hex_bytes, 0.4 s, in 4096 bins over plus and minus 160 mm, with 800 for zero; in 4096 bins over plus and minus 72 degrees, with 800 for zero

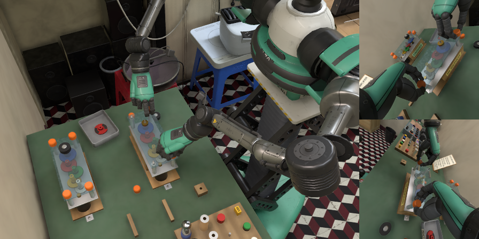R -109 942 822, 0 100 0, 12 0 -99, 15, tips 13 32 124, 24 62 125, 6 62 125, -10 40 59, -21 40 53. L -24 942 635, 0 100 -1, 100 0 0, 14, tips 16 -32 124, 24 -61 125, 6 -62 125, -10 -40 60, -21 -40 54. Base. Camera 1085, 0 77 63, 100 0 0

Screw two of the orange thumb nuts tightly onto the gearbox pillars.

80B8057FF7F9811AF4FFF7FC7B981980D80F7FF80081080380180A7EB7F68167E480B80680C7FA80AB25FFF7E486C8338027E180F7F97E18108017F47EA7FA7F27DD800800800
